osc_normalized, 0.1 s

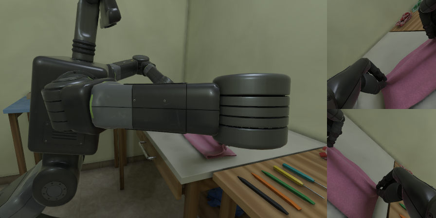R 528 -92 856, 23 5 -97, 95 21 24, 0, tips 15 40 124, 23 52 126, 2 49 126, -12 47 121, -28 49 110. L 519 118 856, 23 -3 -97, -96 13 -24, 0, tips 14 -38 124, 22 -50 125, 4 -51 125, -12 -47 121, -28 -49 109. Base. Camera 136 -632 1139, 27 93 -26, 96 -27 4

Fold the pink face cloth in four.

[0.019, 0.001, -0.021, 0.005, -0.007, 0.001, 1.00, 0.000, 0.000, 0.000, 0.000, 0.000, 0.000, 0.000, 0.000, 0.000, 0.000, 0.000, 0.000, 0.000, 0.000, 0.000, 0.019, 0.002, -0.021, 0.004, -0.016, 0.000, 1.00, 0.000, 0.000, 0.000, 0.000, 0.000, 0.000, 0.000, 0.000, 0.000, 0.000, 0.000, 0.000, 0.000, 0.000, 0.000, 0.000, 0.000, 0.000]
